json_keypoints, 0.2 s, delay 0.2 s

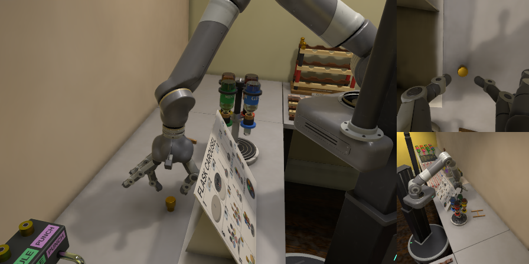R 215 518 89, 2 4 -100, 50 87 4, 52, tips 0 -39 176, 30 125 157, 0 37 178, -30 122 159. Base. Camera -481 759 660, 80 -37 -47, -40 -91 3
{"arm": {"points": [212.9, 513.4, 208.9, 197.7, 486.5, 87.5, 233.3, 548.9, 90.5], "thumb": [0.0, -38.6, 175.8], "index": [30.3, 124.6, 157.1], "middle": [0.0, 36.5, 178.0], "ring": [-30.3, 122.3, 159.2]}, "base": [0.0, 0.0, 0.000]}

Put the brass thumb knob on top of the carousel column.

{"arm": {"points": [212.8, 516.0, 178.4, 197.1, 488.9, 57.1, 233.6, 551.5, 60.0], "thumb": [0.0, -38.8, 175.8], "index": [30.3, 124.5, 157.2], "middle": [0.0, 36.4, 178.0], "ring": [-30.3, 126.2, 156.2]}, "base": [0.2, 0.0, 0.000]}
